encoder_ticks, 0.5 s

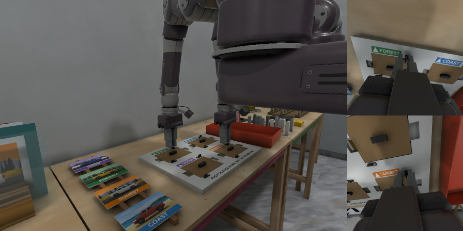R joints -1 45 40 104 0 -8 1, 328 -184 36, -1 0 -100, 0 -100 0, 16. L joints -25 80 -14 93 -1 22 26, 464 0 36, -1 1 -100, 0 -100 -1, 16. Torso joints 766. Base. Camera -60 475 300, 71 -67 -20, -69 -72 -3
2034,2555,2499,3233,2053,1959,2054,16,1762,2954,1894,3103,2041,2293,2342,16,766,0,0,2048

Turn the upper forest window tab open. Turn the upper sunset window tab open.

2034,2564,2501,3226,2057,1954,2048,16,1762,2962,1895,3093,2048,2295,2335,16,766,0,0,2048
